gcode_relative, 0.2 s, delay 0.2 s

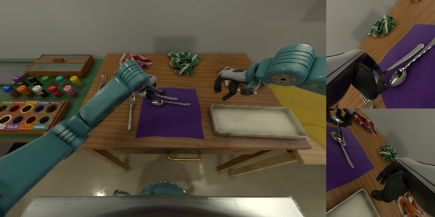R 493 -234 928, 0 0 -100, 94 34 0, 28, tips 15 25 124, 21 68 125, 4 68 125. L 535 51 868, 0 -1 -100, -99 17 0, 0, tips 18 -36 106, 19 -52 108, 7 -45 63. Base. Head 0 55. Camera 165 0 1290, 57 0 -82, 0 -100 0

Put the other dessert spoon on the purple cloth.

T1 G91 G1 X0.0 Y0.0 Z0.0 A0.0 B0.0 C0.0 S27.4
T2 G91 G1 X-2.7 Y-22.1 Z-10.0 A0.5 B0.0 C4.4 S0.3
